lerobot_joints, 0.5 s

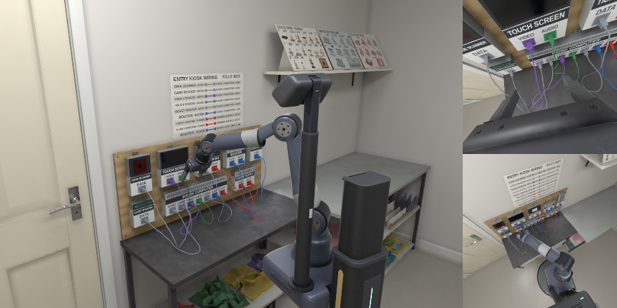R joints -38 24 77 -18 45 31, 536 315 310, 57 17 -80, 28 -96 -1, 93. Torso joints 442. Base. Camera -827 844 820, 85 -46 -27, -48 -88 0
{"j1.pos": -38.3, "j2.pos": 23.8, "j3.pos": 77.3, "j4.pos": -17.9, "j5.pos": 45.5, "j6.pos": 31.1, "grip.pos": 85, "t1.pos": 442.3, "forward.pos": 0.0, "left.pos": 0.0, "turn_left.pos": 0.0}

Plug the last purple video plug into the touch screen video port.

{"j1.pos": -25.3, "j2.pos": 7.7, "j3.pos": 85.7, "j4.pos": -2.0, "j5.pos": 54.0, "j6.pos": 4.8, "grip.pos": 100, "t1.pos": 442.3, "forward.pos": 0.0, "left.pos": 0.0, "turn_left.pos": 0.0}
